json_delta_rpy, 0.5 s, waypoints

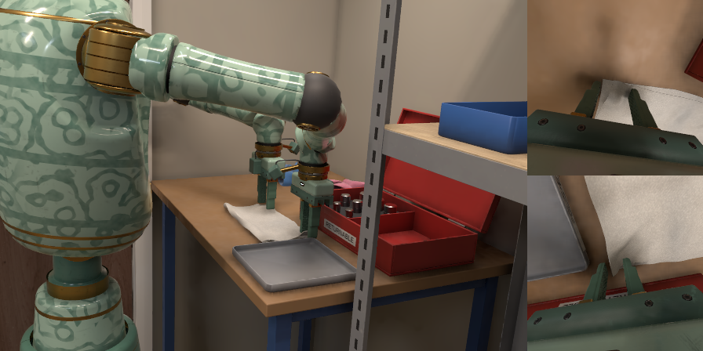R 478 -125 20, -1 -1 -100, 0 100 -1, 26. L 475 102 19, 0 0 -100, -1 -100 0, 46. Base. Camera -108 -1176 449, 40 88 -25, 92 -40 5

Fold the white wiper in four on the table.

{"right": {"position": {"x": -4.9, "y": -0.3, "z": 42.9}, "rotation": {"roll": -0.1, "pitch": -0.1, "yaw": 0.1}}, "left": {"position": {"x": -4.3, "y": 0.9, "z": 42.7}, "rotation": {"roll": 0.0, "pitch": -0.1, "yaw": 0.0}}, "base": {"forward": 0.0, "left": 0.1, "turn_left": 0.0}}
